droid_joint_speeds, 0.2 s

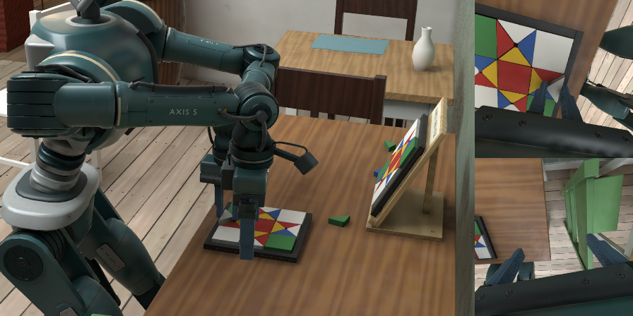R joints -14 112 16 106 110 -85 20, 386 -429 220, 0 0 -100, 0 -100 0, 110. L joints 79 8 -97 108 -102 86 2, 314 -44 43, 0 0 -100, -99 16 1, 24. Torso joints 361. Base. Camera 449 -1470 818, -7 91 -41, 100 9 2

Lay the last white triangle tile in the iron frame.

[0.00, 0.00, 0.00, 0.00, 0.00, 0.00, 0.00, 0.00, -0.03, 0.00, -0.03, -0.03, -0.04, -0.03, -0.02, 0.83, 0.000, 0.000, 0.000, 0.00]
